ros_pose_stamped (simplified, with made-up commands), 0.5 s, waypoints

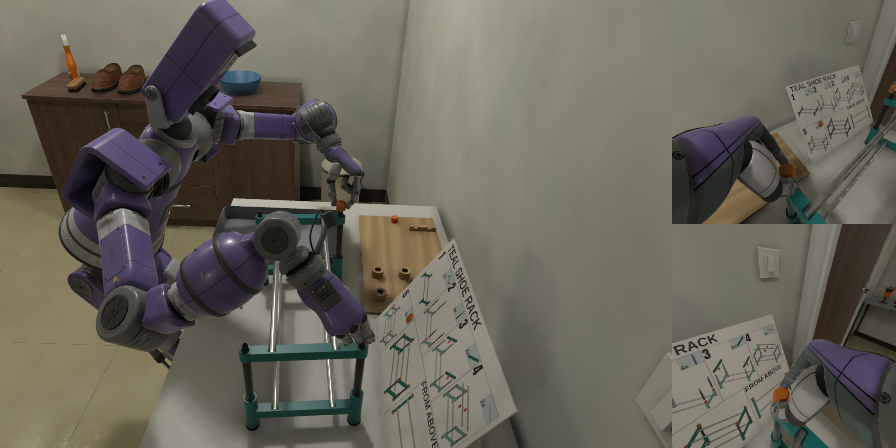R 616 -372 255, 34 32 -88, 66 -75 -2, 9, tips 16 29 124, 15 63 125, 7 45 63, -11 43 56. L 500 35 253, -4 -47 -88, -100 6 1, 9, tips 16 -30 124, 15 -63 125, 7 -45 63, -10 -43 56. Base. Camera 658 -914 830, -15 82 -56, 98 20 4
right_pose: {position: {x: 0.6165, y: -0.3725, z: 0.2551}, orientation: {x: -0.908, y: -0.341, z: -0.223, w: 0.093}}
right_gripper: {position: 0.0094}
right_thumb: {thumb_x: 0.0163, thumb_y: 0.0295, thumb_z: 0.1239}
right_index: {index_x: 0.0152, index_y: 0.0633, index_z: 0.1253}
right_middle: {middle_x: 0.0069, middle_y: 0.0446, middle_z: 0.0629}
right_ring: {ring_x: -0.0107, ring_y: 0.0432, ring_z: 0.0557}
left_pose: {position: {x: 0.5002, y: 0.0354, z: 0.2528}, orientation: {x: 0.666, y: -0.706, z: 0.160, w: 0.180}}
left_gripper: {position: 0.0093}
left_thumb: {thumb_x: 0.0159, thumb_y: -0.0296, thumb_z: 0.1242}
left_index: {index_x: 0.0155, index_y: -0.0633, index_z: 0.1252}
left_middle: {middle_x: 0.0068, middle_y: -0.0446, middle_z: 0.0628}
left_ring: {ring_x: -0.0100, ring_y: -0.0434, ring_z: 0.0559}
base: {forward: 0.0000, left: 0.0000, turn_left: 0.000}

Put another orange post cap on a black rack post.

right_pose: {position: {x: 0.6169, y: -0.3735, z: 0.2477}, orientation: {x: -0.909, y: -0.339, z: -0.219, w: 0.102}}
right_gripper: {position: 0.0000}
right_thumb: {thumb_x: 0.0168, thumb_y: 0.0387, thumb_z: 0.1217}
right_index: {index_x: 0.0172, index_y: 0.0530, index_z: 0.1229}
right_middle: {middle_x: 0.0068, middle_y: 0.0446, middle_z: 0.0628}
right_ring: {ring_x: -0.0108, ring_y: 0.0433, ring_z: 0.0557}
left_pose: {position: {x: 0.5005, y: 0.0355, z: 0.2462}, orientation: {x: 0.667, y: -0.705, z: 0.157, w: 0.183}}
left_gripper: {position: 0.0000}
left_thumb: {thumb_x: 0.0164, thumb_y: -0.0391, thumb_z: 0.1212}
left_index: {index_x: 0.0171, index_y: -0.0534, index_z: 0.1226}
left_middle: {middle_x: 0.0068, middle_y: -0.0446, middle_z: 0.0627}
left_ring: {ring_x: -0.0100, ring_y: -0.0435, ring_z: 0.0560}
